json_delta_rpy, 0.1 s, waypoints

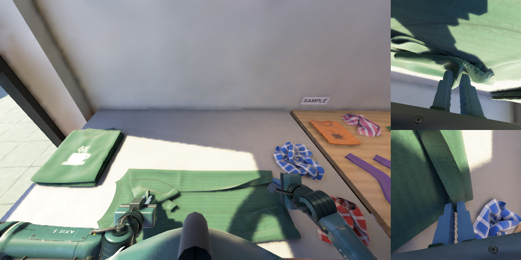R 429 -330 839, 71 -1 -70, 70 1 71, 6. L 352 175 853, 76 1 -65, 0 100 1, 13. Base. Head 0 41. Camera 113 0 1401, 75 0 -66, 0 -100 0

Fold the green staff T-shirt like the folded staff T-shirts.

{"right": {"position": {"x": -0.3, "y": 0.2, "z": 2.3}, "rotation": {"roll": 0.0, "pitch": 1.2, "yaw": 0.0}, "grip": 0.16}, "left": {"position": {"x": -0.5, "y": -0.1, "z": 0.0}, "rotation": {"roll": 0.0, "pitch": 0.5, "yaw": 0.5}, "grip": 0.20}, "base": {"forward": -0.7, "left": 0.0, "turn_left": 0.0}, "head": {"pan": 0.0, "tilt": 0.7}}
